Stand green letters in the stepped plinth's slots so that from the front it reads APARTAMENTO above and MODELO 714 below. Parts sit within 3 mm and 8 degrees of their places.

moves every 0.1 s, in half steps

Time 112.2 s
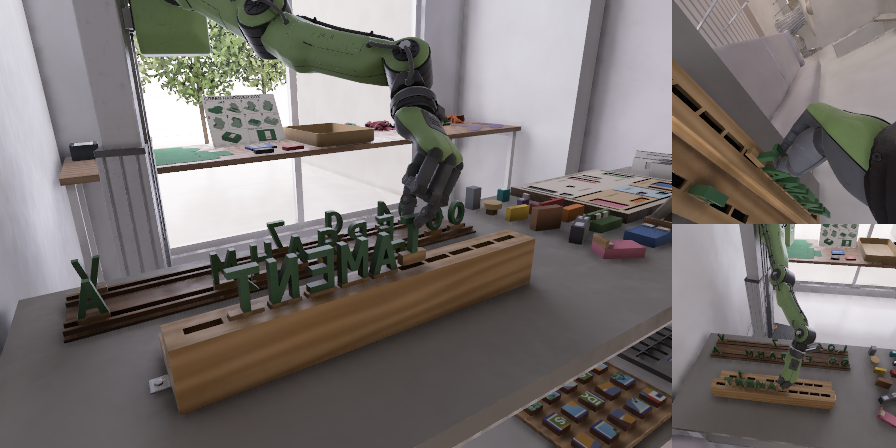C519 R528544385463591479549500413001t515536624i516560625m506544572r490540563e475478456

R499504502496494502500
hold
hold
R500500500500498500500
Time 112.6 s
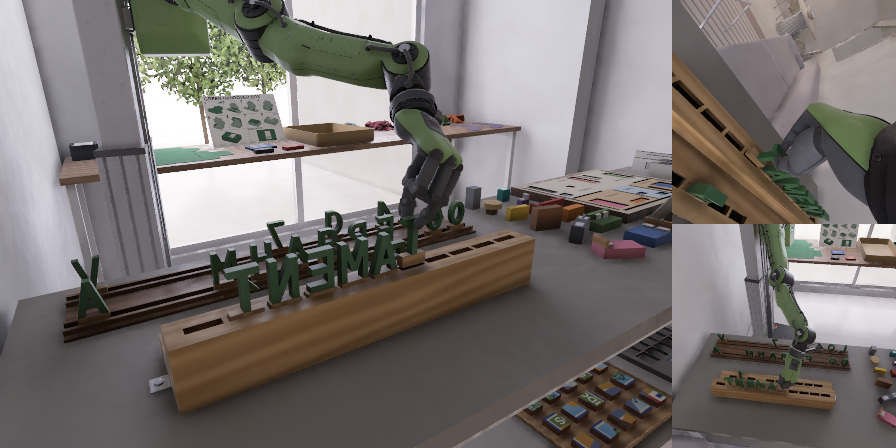C519 R528545384463590477551499414001t515536624i516560625m506544572r490540563e473479455

hold
hold
hold
hold
R499502502
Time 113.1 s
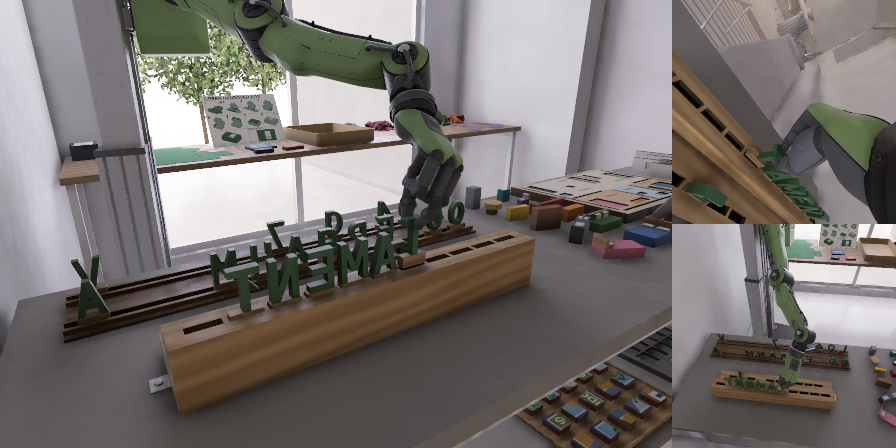C519 R528545384463590476552499414001t515536624i516560625m506544572r490540563e473479455

R499512502e500512500
R499522502e500522500
R500520500e500522500
hold
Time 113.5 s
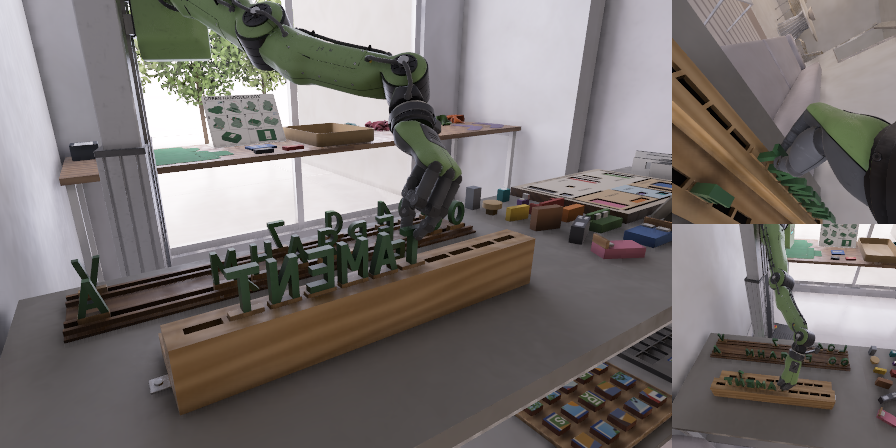C519 R528549384463590476552499414001t515536624i516560625m506544572r490540563e473483456

hold
hold
hold
hold
Rt500501500
